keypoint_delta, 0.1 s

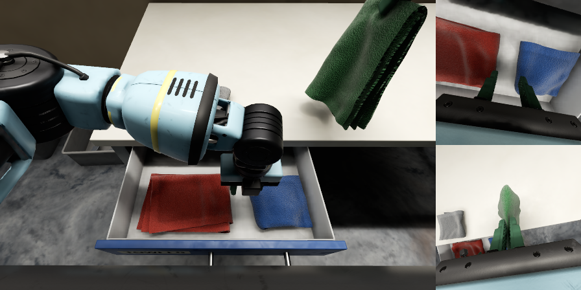R 277 143 367, 0 93 37, 100 0 1, 8. L 62 451 181, 1 100 0, 100 -1 -1, 41. Base. Head 0 56. Camera 1206, 0 83 56, 100 0 0

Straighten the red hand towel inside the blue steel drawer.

R500500500504499500495499500 L515500501521493499522503499 B500500500 E500500
